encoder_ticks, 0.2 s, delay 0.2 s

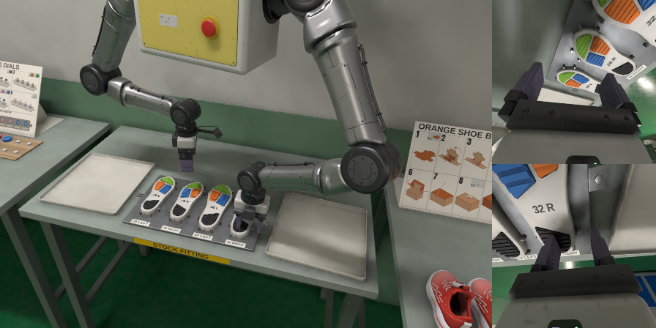R joints -23 39 -72 109 -12 -64 66, -37 -164 46, -1 2 -100, 26 -97 -3, 52. L joints -3 38 -85 125 0 -86 27, 51 119 129, 0 0 -100, -86 -51 0, 94. Torso joints 629. Base. Camera -726 -483 767, 74 37 -55, 47 -88 5
1781,2496,1232,3287,1916,1316,2795,52,2019,2486,1079,3468,2053,1068,2352,94,629,0,0,2048

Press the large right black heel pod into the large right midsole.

1769,2505,1236,3328,1906,1273,2791,92,2019,2486,1079,3471,2053,1065,2352,94,628,0,0,2048
